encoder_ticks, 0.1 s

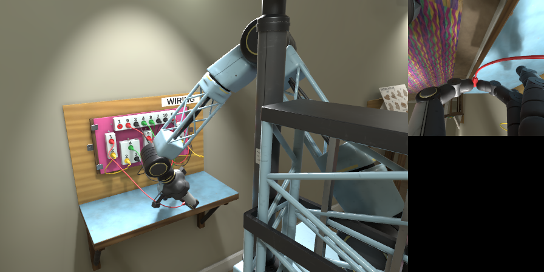R joints -82 37 33 111 -68 60 60, 10 643 798, 53 22 -82, -19 97 14, 4, tips 0 -17 158, 30 95 176, 0 11 160, -30 94 176. Torso joints 336. Base. Camera -499 -143 1342, 58 76 -29, 79 -61 -1
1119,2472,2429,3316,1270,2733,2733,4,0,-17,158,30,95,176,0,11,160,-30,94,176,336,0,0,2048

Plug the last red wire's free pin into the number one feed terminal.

1114,2439,2443,3369,1226,2690,2727,0,0,-3,149,30,95,176,0,-10,146,-30,94,176,336,0,0,2048
